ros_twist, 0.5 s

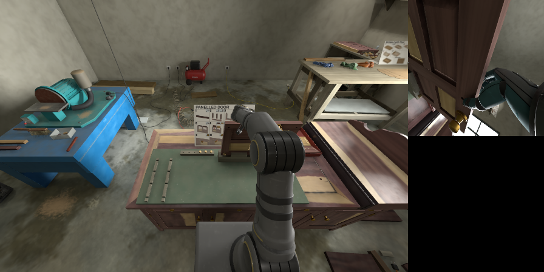R 595 -136 325, -6 -83 -55, 99 3 -14, 24, tips 16 21 105, 19 58 104, 3 57 104. Base. Head 0 45. Camera 22 159 806, 71 0 -71, 0 -100 0

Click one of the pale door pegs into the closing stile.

twist: {linear: {x: -0.009, y: 0.118, z: 0.072}, angular: {x: 0.00, y: 0.00, z: 0.00}}
gripper: {position: 0.040}
thumb: {thumb_x: -0.007, thumb_y: -0.014, thumb_z: -0.002}
index: {index_x: 0.003, index_y: 0.012, index_z: 0.004}
middle: {middle_x: 0.004, middle_y: 0.013, middle_z: 0.002}
cmd_vel: {linear: {x: 0.000, y: 0.000}, angular: {z: 0.000}}
head: {pan: 0.00, tilt: 0.00}
